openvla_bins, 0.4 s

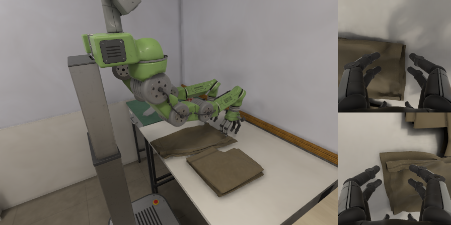R 379 124 1111, -5 92 39, -88 14 -44, 64, tips 18 -40 147, 18 40 147, -18 40 147, -18 -40 147. L 282 55 1260, -5 92 39, 88 -14 45, 63, tips 18 40 147, 18 -40 147, -18 -40 147, -18 40 147. Base. Camera 684, -6 -89 -44

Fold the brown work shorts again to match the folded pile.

131 142 136 132 131 122 130 128 128 128 128 128 128 128 128 128 128 128 128 128 142 136 132 132 123 128 128 128 128 128 128 128 128 128 128 128 128 128 128 128 128
